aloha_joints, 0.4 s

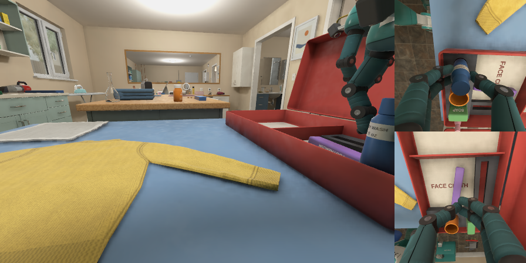R joints 112 98 -72 106 -74 96 -56, 465 -374 158, -1 0 -100, 4 -100 0, 0, tips 0 -6 145, 12 4 146, -12 3 146. L joints 140 -4 -81 63 -71 85 95, 334 -268 103, 0 0 -100, 100 0 0, 26, tips 0 24 145, 12 -20 146, -12 -19 146. Torso joints 374. Base. Head -8 15. Camera 186 -13 146, 96 -14 -26, -14 -99 0
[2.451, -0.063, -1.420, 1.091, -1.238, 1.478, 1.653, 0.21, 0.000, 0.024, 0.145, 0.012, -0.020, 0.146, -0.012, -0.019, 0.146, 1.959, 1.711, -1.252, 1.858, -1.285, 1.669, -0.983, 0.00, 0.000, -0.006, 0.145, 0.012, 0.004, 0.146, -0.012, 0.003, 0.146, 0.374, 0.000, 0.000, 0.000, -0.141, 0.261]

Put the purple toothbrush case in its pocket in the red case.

[2.426, -0.078, -1.443, 1.093, -1.258, 1.451, 1.656, 0.09, 0.000, 0.015, 0.142, 0.012, -0.012, 0.144, -0.012, -0.013, 0.144, 1.959, 1.711, -1.252, 1.859, -1.285, 1.669, -0.983, 0.00, 0.000, -0.005, 0.144, 0.012, 0.003, 0.146, -0.012, 0.002, 0.146, 0.374, 0.000, 0.000, 0.000, -0.141, 0.261]
